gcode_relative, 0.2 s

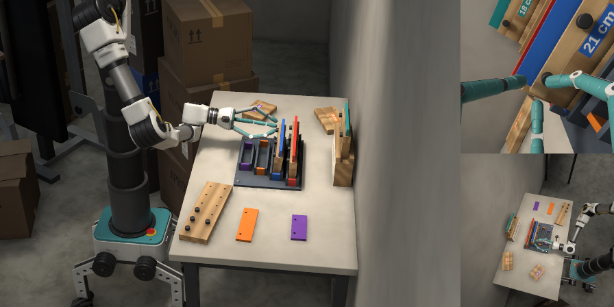R 574 -40 100, 99 0 -11, -11 0 -99, 27, tips 0 -20 200, 16 9 197, -18 11 200. Base. Camera 674 -2067 1381, -10 82 -57, 99 13 0

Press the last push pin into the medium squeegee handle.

G91 G1 X-8.3 Y-0.4 Z0.8 A-0.1 B0.6 C-0.1 S61.1
M100 (thumb) 0.0 -11.4 0.1
M100 (index) 14.4 9.1 -0.6
M100 (middle) -9.8 5.5 -1.0
